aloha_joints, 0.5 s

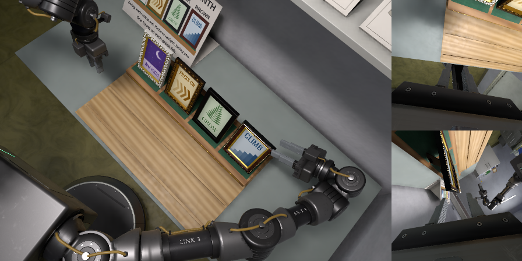R joints 86 54 -111 29 30 108 119, 586 -514 250, 6 91 -40, -93 20 32, 46. L joints 121 18 -111 99 -69 37 -19, 491 113 249, -17 -11 -98, -20 -97 14, 26. Torso joints 718. Base. Camera 202 -380 1108, 31 12 -94, 55 -83 8
[2.105, 0.307, -1.929, 1.727, -1.210, 0.653, -0.339, 0.24, 1.507, 0.950, -1.937, 0.506, 0.524, 1.888, 2.081, 0.42, 0.718, 0.000, 0.000, 0.000]

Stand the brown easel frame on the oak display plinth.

[2.104, 0.306, -1.931, 1.723, -1.209, 0.654, -0.343, 0.24, 1.775, 1.198, -2.260, 0.976, 0.999, 1.708, 2.498, 0.42, 0.718, 0.000, 0.000, -0.001]
